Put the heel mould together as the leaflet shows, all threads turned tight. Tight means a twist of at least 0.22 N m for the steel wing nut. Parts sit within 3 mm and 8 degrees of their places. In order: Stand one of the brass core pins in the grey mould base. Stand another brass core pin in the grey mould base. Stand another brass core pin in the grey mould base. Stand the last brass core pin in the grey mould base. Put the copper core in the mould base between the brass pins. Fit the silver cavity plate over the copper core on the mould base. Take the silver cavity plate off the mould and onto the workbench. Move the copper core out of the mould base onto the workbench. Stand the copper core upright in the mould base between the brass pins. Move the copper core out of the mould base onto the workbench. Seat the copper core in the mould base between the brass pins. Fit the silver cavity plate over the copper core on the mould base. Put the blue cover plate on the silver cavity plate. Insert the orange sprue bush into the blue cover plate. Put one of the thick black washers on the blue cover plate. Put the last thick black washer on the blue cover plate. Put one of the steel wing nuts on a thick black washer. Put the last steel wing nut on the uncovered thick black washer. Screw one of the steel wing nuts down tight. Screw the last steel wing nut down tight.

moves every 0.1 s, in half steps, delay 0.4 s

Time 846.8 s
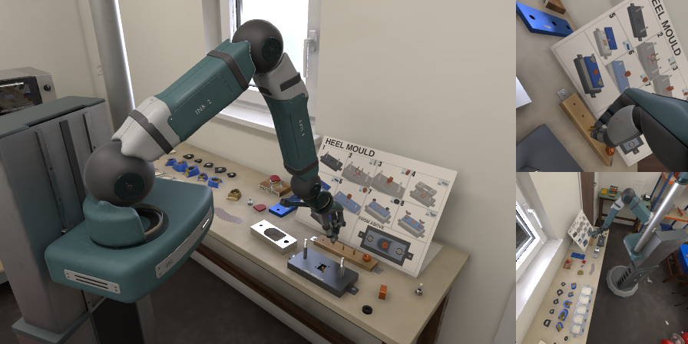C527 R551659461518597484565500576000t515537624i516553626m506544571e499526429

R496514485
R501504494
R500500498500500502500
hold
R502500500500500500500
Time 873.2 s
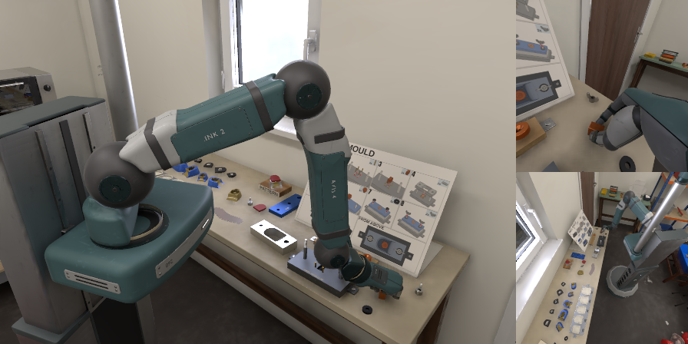C527 R574670421523585547590500457004t515532624i516558625m507544571e517541403

R498504498511508493500t500501500i500499500
Rt500499500i500501500
Rt500496500i500503500
Rt500495500i500505500
Rt500493500i499509500m500500502
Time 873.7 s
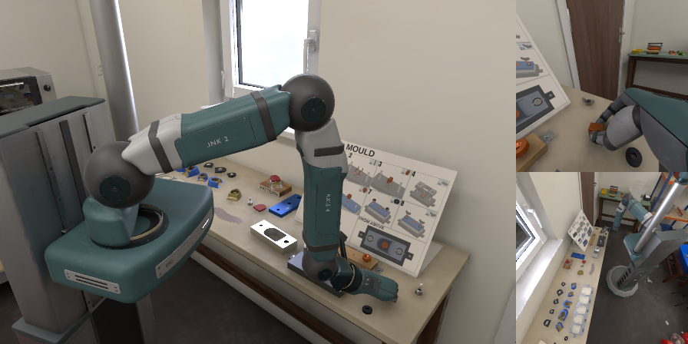C527 R574670421538573557583500445004t515532624i516559626m507544571e519547403

Rt500497500i499507500
hold
Rm500500502
hold
hold
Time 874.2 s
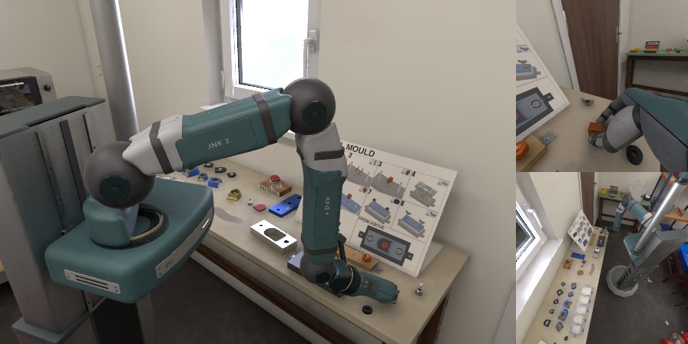C527 R574671421539572558583500444012t515527624i516564626m507544571e519548403

hold
R500480500496496500500
R500462502488492499500t501494500i500505499
R500464502476482497500i500506499
R502474504464474494500t500495500i500505500
R501480506458468493500
R501482506456468495500
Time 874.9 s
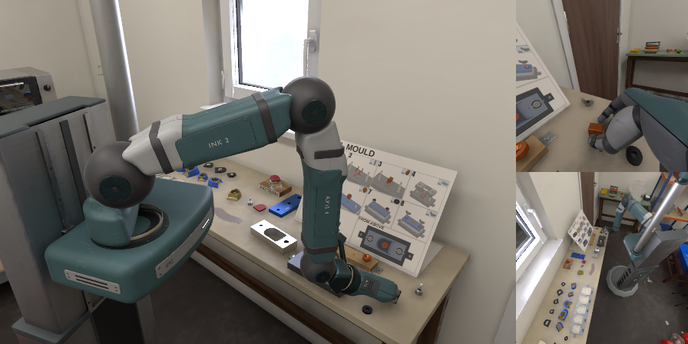C527 R574669421539572557583499445015t515526624i515568626m507544574e518546403

R501484506458468495500
R501488508458468493500
R499492508458466493500
R499492508458466493500
R499496508458466493500
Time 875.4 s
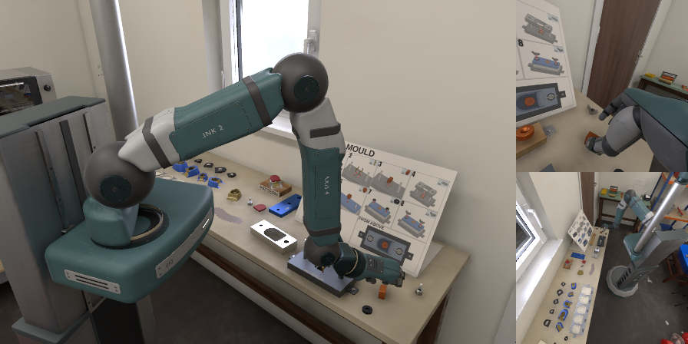C527 R574662421531587539593481470024t515520624i515574625m507544574e515537403

R499500506458466493500
R499500506461468492500
R499500508461466492500
R497504508459466491500
R497506506459466491500
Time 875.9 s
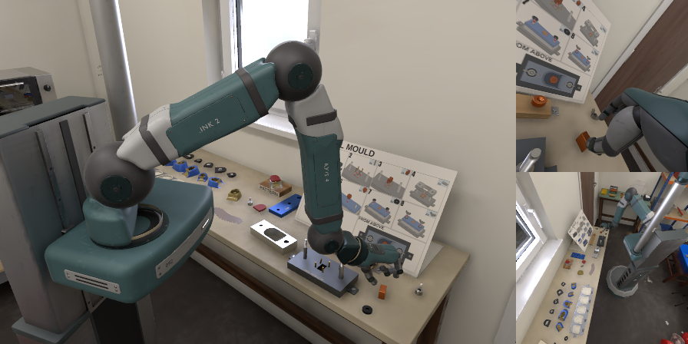C527 R574660422528595511595470510024t515520624i515574626m507544574e513533405

R498508504461466492500
R497510506461466492500
R497512506461466492500
R498514504461466492500
R496514504463468492500
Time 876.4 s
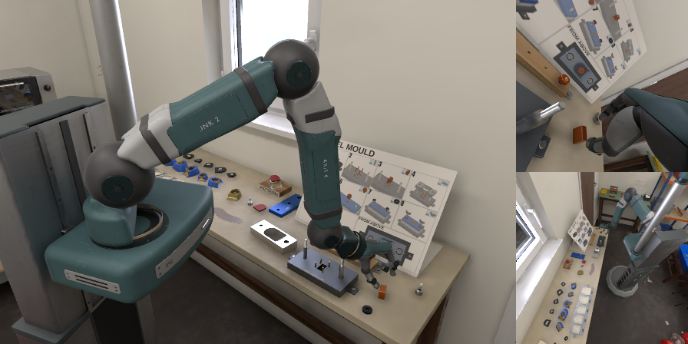C527 R574661422537592485583475550024t515520624i515574626m507544574e512533408

R496510504467472492500
R498506502480484496500
hold
R500500500500500500500
R500500500
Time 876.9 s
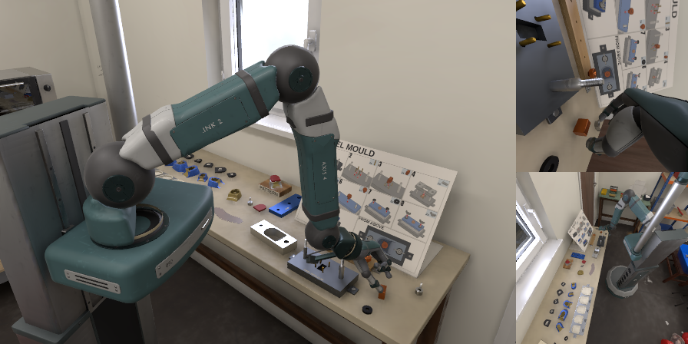C527 R574664423552578466561494579024t515520624i515574626m507544574e513535411

R500502500
R500512500
R498520498
R498524498
R500522500
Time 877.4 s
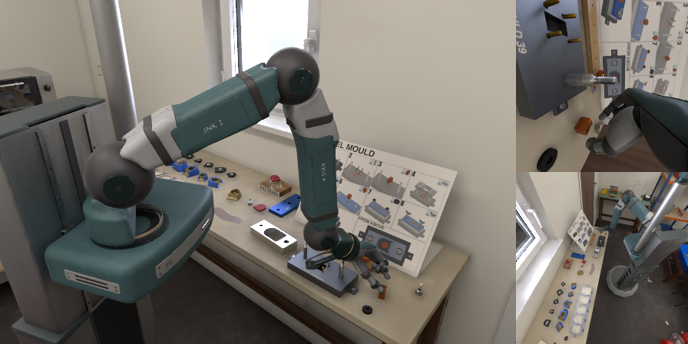C527 R574664423556574463554500584024t515520624i515574626m507544574e513536411

R500514500
hold
hold
Rt500505500i500495500
hold
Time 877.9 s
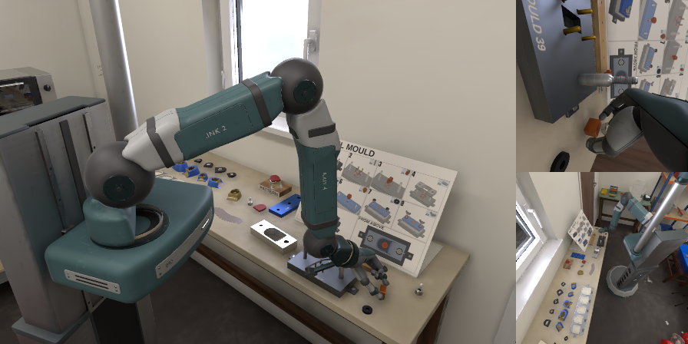C527 R573669423556574463555500584024t515520624i515574626m507544574e515541412

Rt500505500i500495500
Rt500504500i500494500
Rt500504500i500494500
Rt500504500i500494500
Rt500499500i500498500
Rt500502500i500497499m500500499
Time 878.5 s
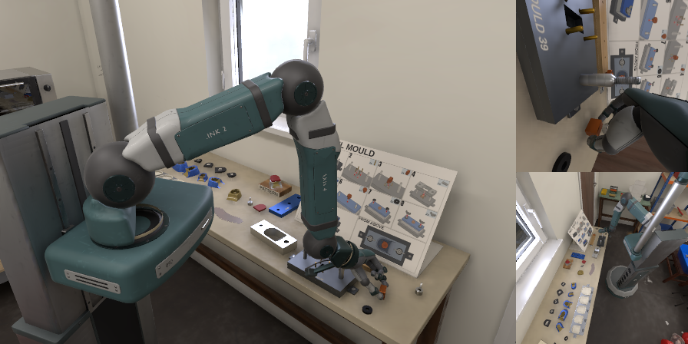C527 R573670423556574463555500584017t515524624i515570626m507544574e515541412

Rt500502499m500500498
Rt500505499i500496499m500500497
hold
hold
R500502500m500499499
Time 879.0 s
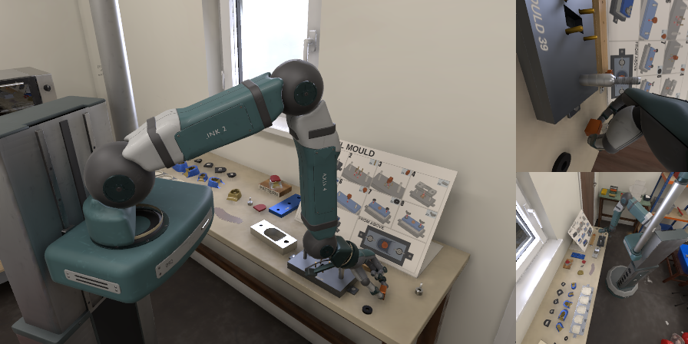C527 R573670423556574463555500584014t515526625i515566626m507544574e515541412

R500502500502502502500
R502500500507508509500
R504498498514516518500
R504498498516520522500
R504498498518522522500
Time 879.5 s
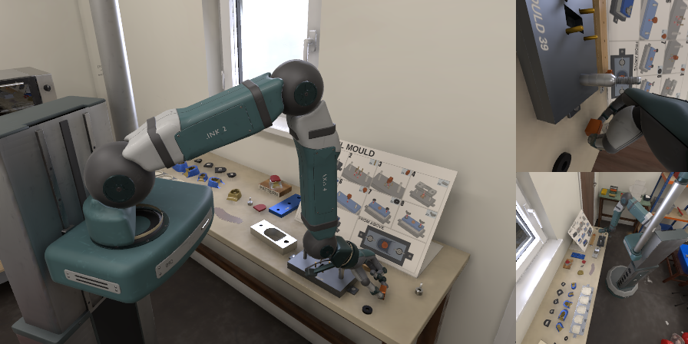C527 R573670423556574463555500584013t515526624i515565626m507544571e515542412

R506498499518524520500
R504498498518524518500
R504498498518524518500
R504498496518526516500
R504498496519526514500
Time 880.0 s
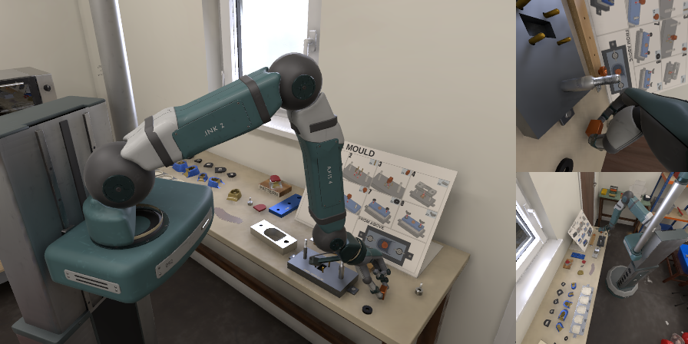C527 R574670422541584466564500577013t514526624i515565626m507543571e514538410

R504500496519526512500
R504500496519528510500
R502500496519528510500
R502500496517526510500
R502500496515524508500
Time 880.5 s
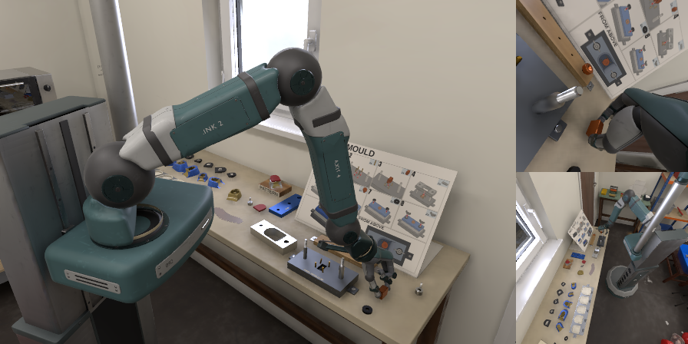C527 R574670422517596476582500557013t514526624i515565626m507543571e513536408

R500500498506508501500
R500500500494492497500
R498500502490486497500
R498500502491486495500
R500500502494490497500
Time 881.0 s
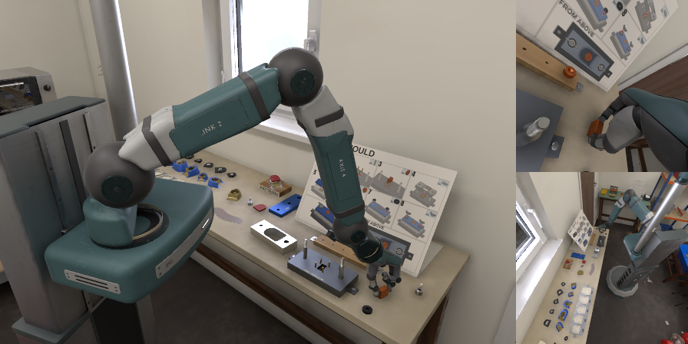C527 R574670422503599490594500535013t514526624i515565626m507543571e514536407

hold
R500500500
hold
Rt502505499i501494499
Rt502509498i502491498m500500498
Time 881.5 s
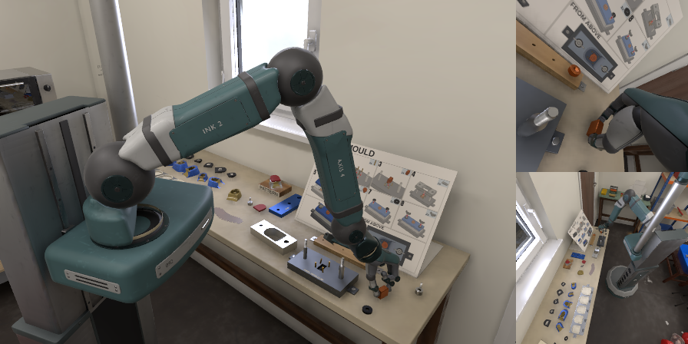C527 R574670422507599485590500543013t515526624i515565626m507543571e514536407

R500496500t501511498i501490498m500500497
R496478502
R489456507500498500500i501490497m500500497
R474432515500496500500m500500497
R461418524500492500500m500500497
R448420532500490500500
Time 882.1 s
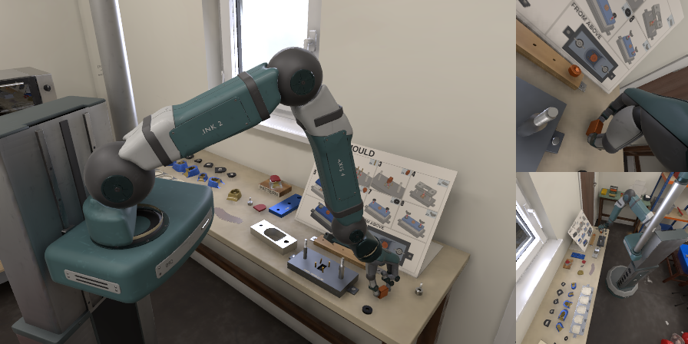C527 R574670422507598484590500543012t516527624i515564626m507543570e513536407

R437430539500488500500m500501498
R426452548500484500500
R417476555500482500500
R415504557500482502500
R420528551500482502500
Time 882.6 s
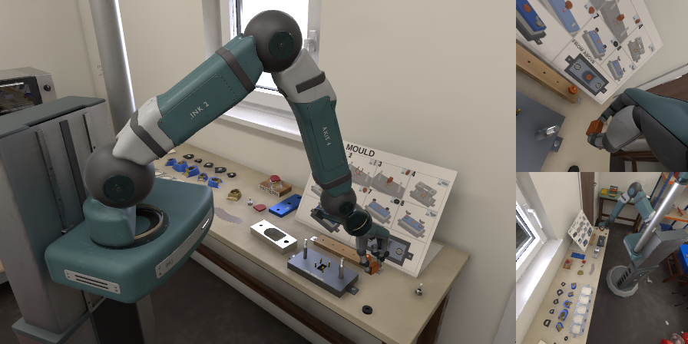C527 R568654426508598484588500547011t516527625i515564626m507543565e503519409

R441556540500486502500
R465574524500492500500
R484566514502496500500
R493548507
R496524502
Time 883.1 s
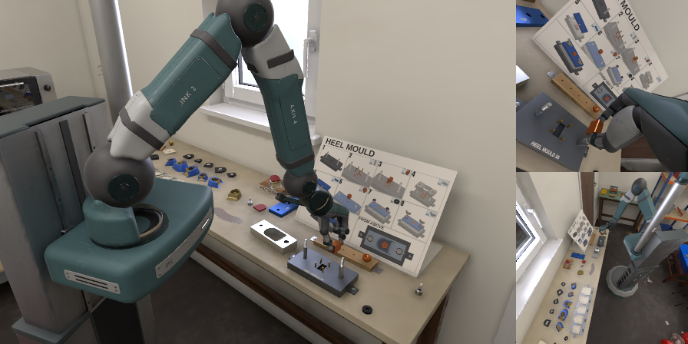C527 R545648441511598486579500562012t516527625i515564626m507544564e493512416

hold
R500500500
hold
Rt499510497m500501499
R500504500
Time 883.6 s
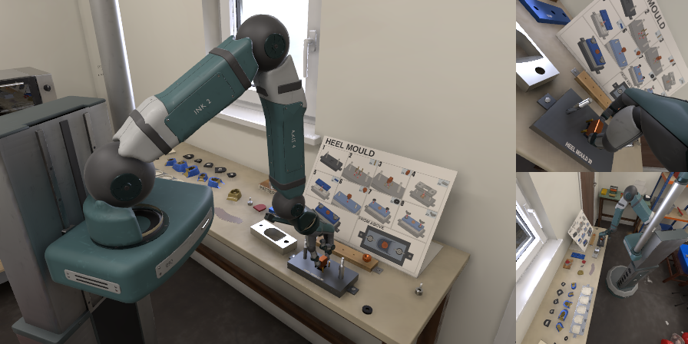C527 R540663444511598486576500565012t516527625i515564626m507544564e501524423

R500510498
R500512498
R500510498
R500504500500500500500
hold
hold
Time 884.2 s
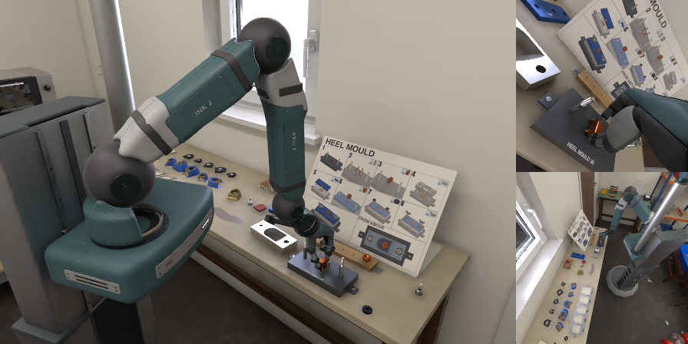C527 R540665444512598486576500564012t515527624i515564626m507545563e501525423

R500504500
R500510500t500507498i501492498
Rt500502500i500497500
R498504500t500499500i500502500
Rt500497500i500504500
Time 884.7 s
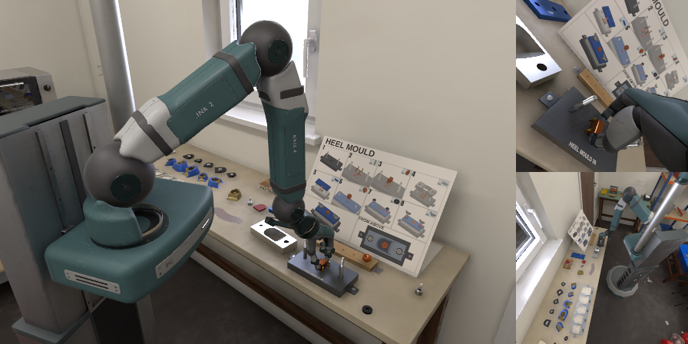C527 R540666444511598486576500565012t515527624i515564626m507545563e502526423

Rt500496500i500506500
Rt501495500i500508500m500499505
Rt501495500i500508500m500498507
Rt501495500i500507500m499498507
Ri500505500m499500506
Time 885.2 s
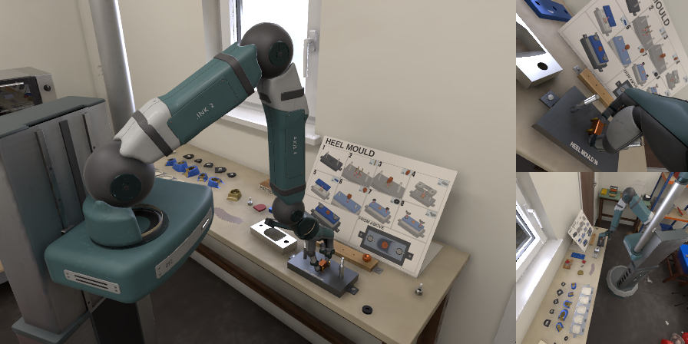C527 R540666444512598487576500564015t514525624i515566625m507545563e503527424

Rt501499500m499500505
Rt501505500i501497500
Rt501509499i501491499m500500498
Rt501510499i501490499
R500500500t501509498i501491498
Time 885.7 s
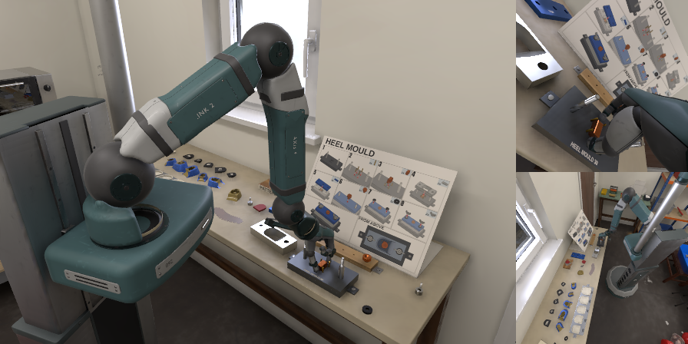C527 R540667444512598487576500565023t515520624i515574625m506543571e503527424

R500482500t501508499i500494499m500500497
R500460502t501502500i500499500
R495438506502500500500t500501500i500500501m501500500
R486428517504500502500t499498500i500501500m500500502
R465450542507500507500t499496500i500503500
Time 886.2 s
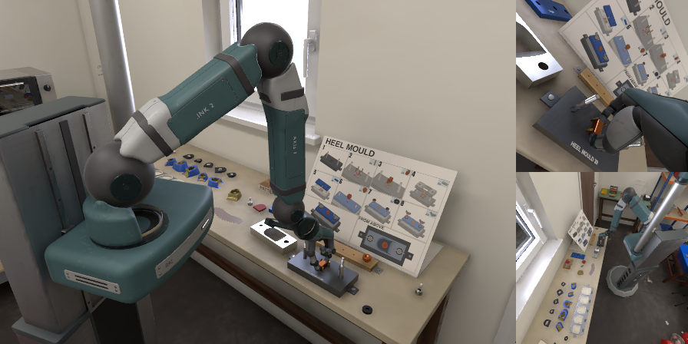C527 R540666444511598486576500565012t515527623i516566624m506543570e503527424

R446478566513500510500t500492500i500506500
R439494578515500510500t500480501i499520501m500500502
R437502581515500512500t500478501i499522501m500500503
R437512581515500512500t500482500m500500503
R437522579515502512500i500508500
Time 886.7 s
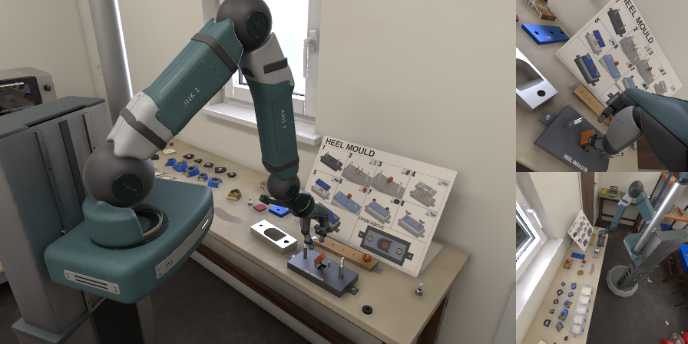C527 R535652451508599491576499564016t515525624i516569625m506543570e493515422

R441536576515502514500
R446548568511500511500
R456546553509500509500
R467536539507500507500
R482518520
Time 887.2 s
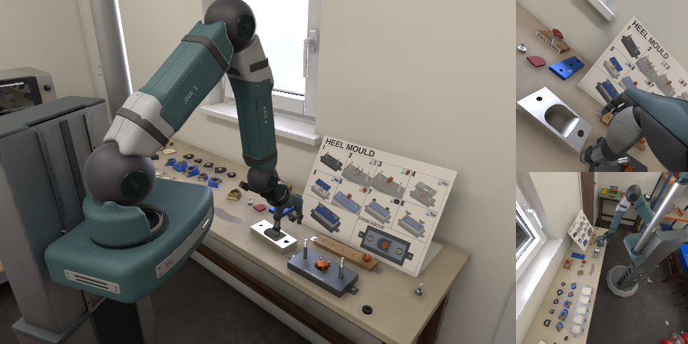C527 R519654470499600503577499564050t515502624i515592626m506543574e486516434

R493506507
hold
hold
R500512500t500504500i500497499
R500524498
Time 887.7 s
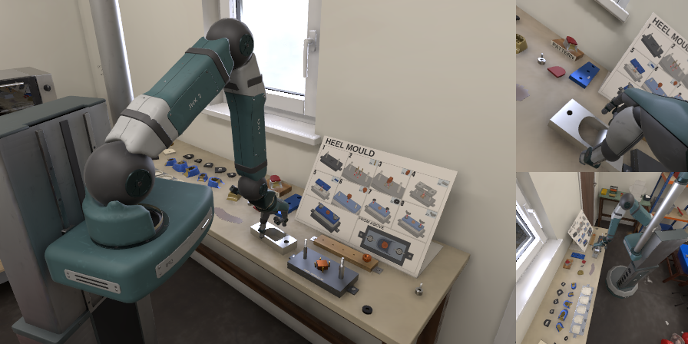C527 R509664483491599510577500564052t515500624i515593626m506543574e485526445

R500528498
R500524500i500499500
R500514500
R500504500
hold
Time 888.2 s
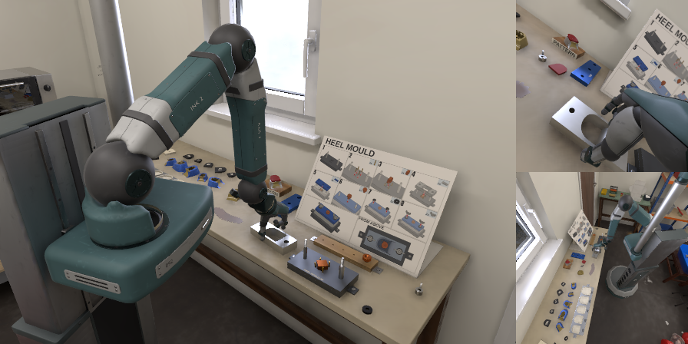C527 R509667483491599510577500564048t515503624i515590625m506543574e485528447

Rt500506500i500494500
hold
Rt500506500i500494500
Rt500505500i500494500
Rt500500501i500495500
Rt500502500i500498500
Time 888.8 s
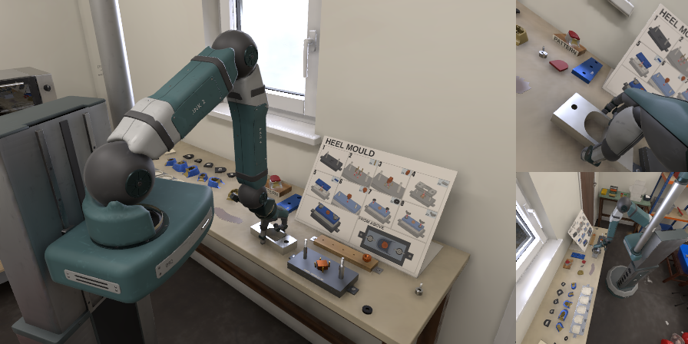C527 R509670483492599511577500564047t515504624i515589625m506543574e487531448

Rt501509500i501492500m500500499
Rt501516499i501487499m500500497
Rt501517498i501484498
Rt501517498i501484498m500500497
Ri501483498m500500497
Rm500500497
Rm500500497
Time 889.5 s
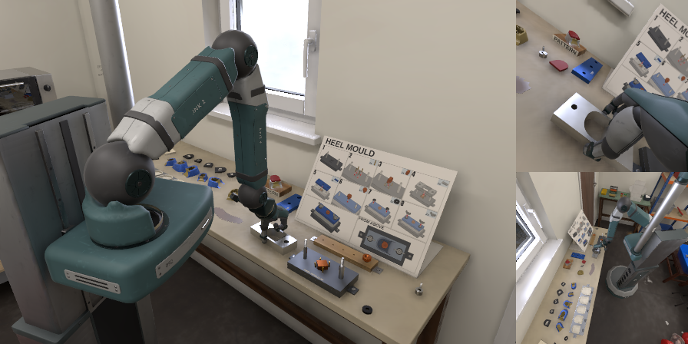C527 R509670483492599510577500564036t515511625i515581625m506543572e487531448

R500500500498498500500
R500500500494490495500m500500497
R500500502489478489500
R498500504485472486500m500500497
R496500504485472486500
R496500502488472485500t497516498m500501498
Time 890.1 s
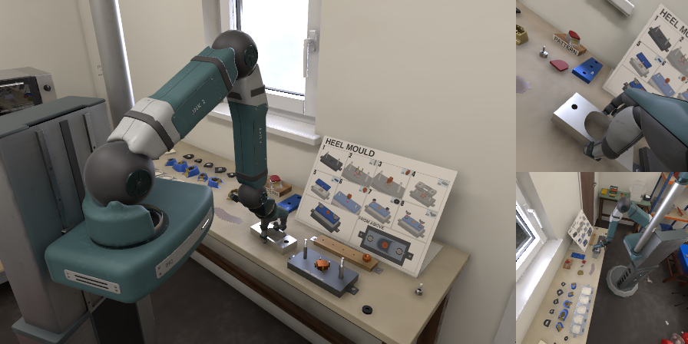C527 R509670483492599510577500564035t515511624i515581625m506543567e487531448

R494500501490470485500
R494500503490470483500
R494500503490472483500t496516498i503483498m500501500
R494500501490472483500
R494500501492472481500
